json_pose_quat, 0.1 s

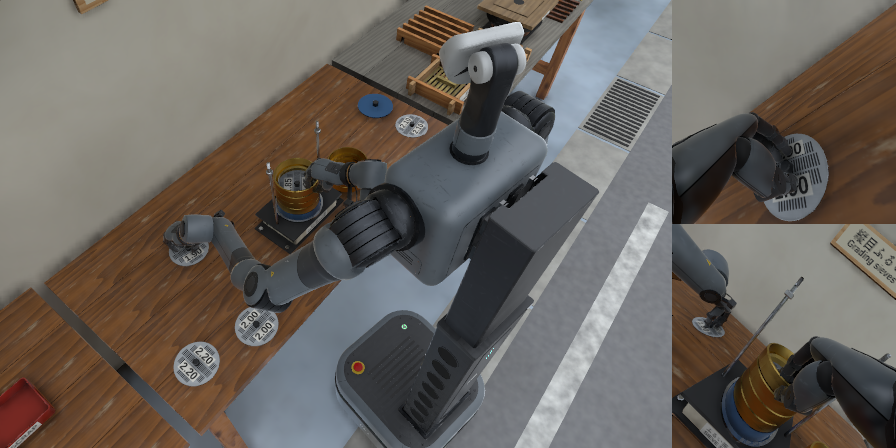R 459 36 186, 37 10 -93, 87 33 38, 0, tips 17 40 123, 24 55 125, 6 53 124, -14 58 121. L 643 379 21, 1 -1 -100, -96 -27 0, 28, tips 16 -25 124, 26 -69 125, 6 -69 125, -15 -69 121. Base. Camera -253 583 1274, 43 -38 -82, -66 -75 0
{"right": {"position": [0.459, 0.036, 0.186], "rotation": [0.122, 0.561, 0.805, 0.150], "gripper": 0.000, "thumb": [0.017, 0.040, 0.123], "index": [0.024, 0.055, 0.125], "middle": [0.006, 0.053, 0.124], "ring": [-0.014, 0.058, 0.121]}, "left": {"position": [0.643, 0.379, 0.021], "rotation": [0.001, 0.797, -0.604, 0.005], "gripper": 0.028, "thumb": [0.016, -0.025, 0.124], "index": [0.026, -0.069, 0.125], "middle": [0.006, -0.069, 0.125], "ring": [-0.015, -0.069, 0.121]}, "base": [0.000, 0.000, 0.000]}

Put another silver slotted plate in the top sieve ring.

{"right": {"position": [0.459, 0.035, 0.182], "rotation": [0.124, 0.561, 0.805, 0.152], "thumb": [0.020, 0.072, 0.106], "index": [0.022, 0.032, 0.113], "middle": [0.006, 0.044, 0.119], "ring": [-0.013, 0.052, 0.118]}, "left": {"rotation": [0.001, 0.797, -0.604, 0.006], "ring": [-0.014, -0.069, 0.121]}}
